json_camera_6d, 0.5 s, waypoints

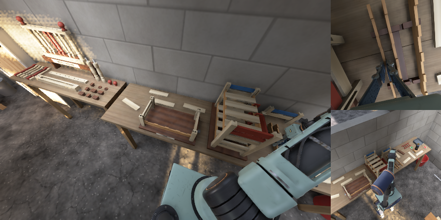R 696 212 686, 0 60 80, 95 26 -20, 7. Base. Camera 712, 0 -61 -80
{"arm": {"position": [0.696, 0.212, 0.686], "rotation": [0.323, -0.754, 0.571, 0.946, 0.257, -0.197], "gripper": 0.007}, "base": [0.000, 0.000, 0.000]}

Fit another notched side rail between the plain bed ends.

{"arm": {"position": [0.636, 0.093, 0.569], "rotation": [0.323, -0.755, 0.570, 0.946, 0.256, -0.197], "gripper": 0.000}, "base": [0.000, 0.000, 0.000]}
